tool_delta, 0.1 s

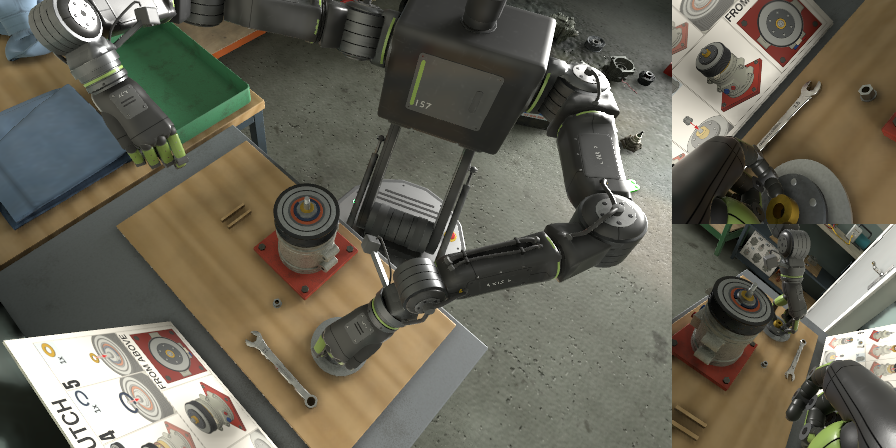R -238 570 449, 2 100 0, 72 -1 -69, 16, tips 16 25 106, 17 69 107, 6 44 73, -10 40 65, -22 39 59. L 62 770 200, 0 100 0, 88 0 48, 9, tips 17 -31 107, 17 -66 108, 6 -44 64, -10 -41 57, -22 -41 52. Camera 799, 6 86 50, 100 -7 0

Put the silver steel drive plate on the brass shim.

R501500499500500500499t500499500i500498499m500500501r500500501l500500501 L509502464500500500491t504471481i507531476m500499498r500500500l500500500
